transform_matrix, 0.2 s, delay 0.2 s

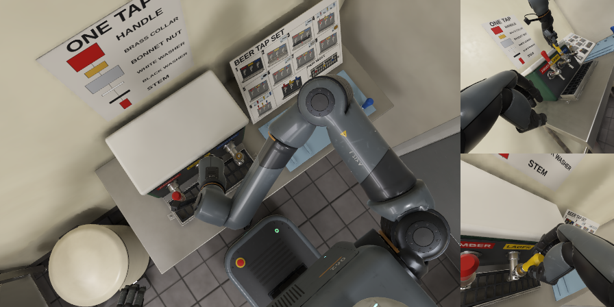R 467 -4 1056, 1 1 -100, 77 -64 0, 16, tips 17 30 123, 25 63 124, 6 62 124, -13 42 57. L 330 372 976, 37 -39 -84, -61 59 -54, 22, tips 17 -27 123, 25 -66 124, 6 -66 125, -14 -66 121. Base. Camera 316 43 2107, 15 -13 -98, -65 -76 0
right matrix: 0.643 0.766 0.006 0.467 0.766 -0.643 0.008 -0.004 0.010 -0.001 -1.000 1.056; gripper: 0.016; thumb: 0.017 0.030 0.123; index: 0.025 0.063 0.124; middle: 0.006 0.062 0.124; ring: -0.013 0.042 0.057
left matrix: -0.705 -0.605 0.370 0.330 -0.709 0.589 -0.388 0.372 0.017 -0.536 -0.844 0.976; gripper: 0.022; thumb: 0.017 -0.027 0.123; index: 0.025 -0.066 0.124; middle: 0.006 -0.066 0.125; ring: -0.014 -0.066 0.121
base: 0.000 0.000 0.000

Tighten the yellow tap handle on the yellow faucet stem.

right matrix: 0.904 0.428 0.003 0.467 0.428 -0.904 0.004 -0.005 0.005 -0.002 -1.000 1.057; gripper: 0.020; thumb: 0.017 0.029 0.123; index: 0.025 0.065 0.124; middle: 0.006 0.064 0.124; ring: -0.013 0.041 0.057
left matrix: -0.705 -0.605 0.370 0.330 -0.709 0.589 -0.387 0.371 0.016 -0.535 -0.844 0.976
